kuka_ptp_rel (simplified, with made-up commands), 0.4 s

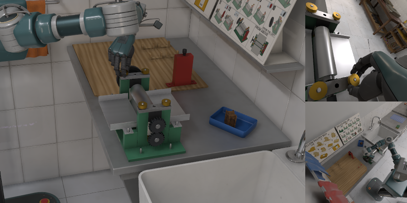R joints 108 33 -112 104 115 -110 -159, 425 -146 1028, -1 0 -100, -69 -72 1, 22, tips 15 26 124, 24 63 125, 6 63 125, -9 40 64, -22 39 58. Torso joints 720. Base. Camera -18 -1477 1739, 33 79 -51, 93 -36 6

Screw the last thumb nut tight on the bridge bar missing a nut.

PTP_REL {A1 -0.57, A2 1.48, A3 -0.06, A4 -3.45, A5 5.83, A6 1.81, A7 9.71}
GRIP(5.7)
SET_thumb({thumb_x 0.4, thumb_y 7.6, thumb_z -3.5})
SET_index({index_x -0.6, index_y -4.9, index_z -2.0})
SET_middle({middle_x -0.4, middle_y -5.2, middle_z -2.0})
SET_ring({ring_x -0.5, ring_y 0.0, ring_z -2.6})
SET_little({little_x 0.4, little_y 0.7, little_z -2.4})
